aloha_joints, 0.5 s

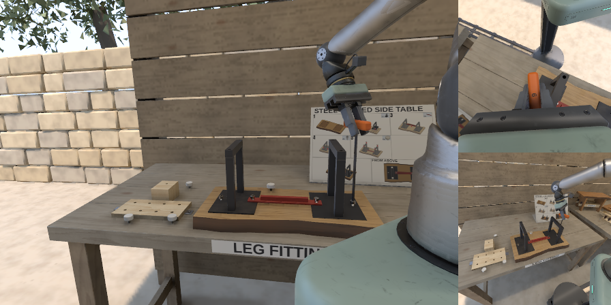R joints 68 46 57 99 -37 91 -168, 390 -238 237, -51 8 -86, 16 99 -1, 19. Torso joints 582. Camera -85 379 355, 86 -45 -22, -47 -88 -4
[1.190, 0.804, 1.000, 1.725, -0.650, 1.589, -2.930, 0.18, 0.582]

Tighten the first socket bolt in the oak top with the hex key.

[1.232, 0.794, 0.950, 1.697, -0.476, 1.530, -2.692, 0.00, 0.582]
